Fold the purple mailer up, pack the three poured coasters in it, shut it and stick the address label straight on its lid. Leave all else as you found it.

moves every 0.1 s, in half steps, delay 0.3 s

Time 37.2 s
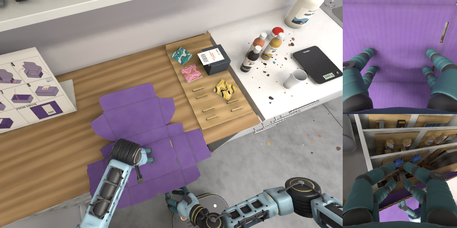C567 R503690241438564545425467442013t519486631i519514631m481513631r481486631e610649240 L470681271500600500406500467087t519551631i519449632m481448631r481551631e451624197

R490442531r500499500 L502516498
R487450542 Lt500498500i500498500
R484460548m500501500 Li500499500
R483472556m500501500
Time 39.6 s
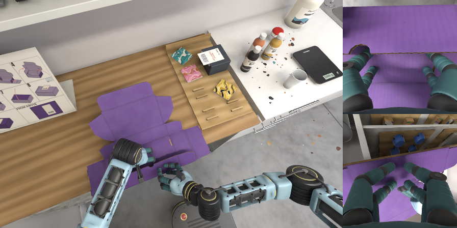C567 R496675260437564545425467442016t519484631i519516631m481516631r481484631e606642249 L470681272500600500406500467087t519552631i519449631m481449631r481552631e451624198

R524512435t500479500i500521500m500521500r500471496
R526516445490502501500r500472495 Li500503501
R528512464476500505500r500487498
R528506485461500509500r500504501
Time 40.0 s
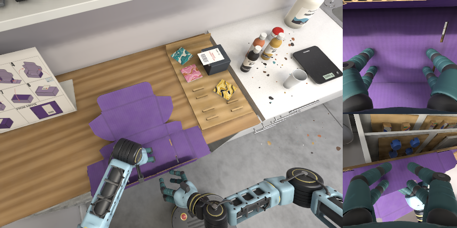C567 R500673250437564545425467442031t519476631i519523631m481523631r481467632e607644247 L470681272500600500406500467087t519552631i519449631m481449631r481552631e451624198

R529502503453500512500r500512502
R529500511449500512500
R530498515449500514500r500507501 Lt499497501i500503501
R530498517449498514500
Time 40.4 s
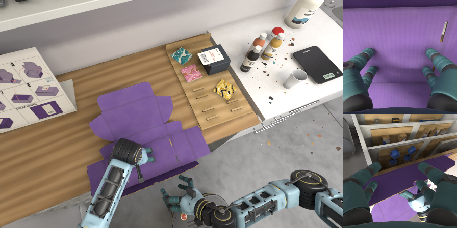C567 R505675244436568535426457448063t519460631i519539631m481539631r481451630e612645246 L470681272500600500406500467087t519552631i519449631m481448631r481552631e451624198

R528498517449498514500
R528498519449498514500 L500518496
R528498517449500514500
R533496520453500512500
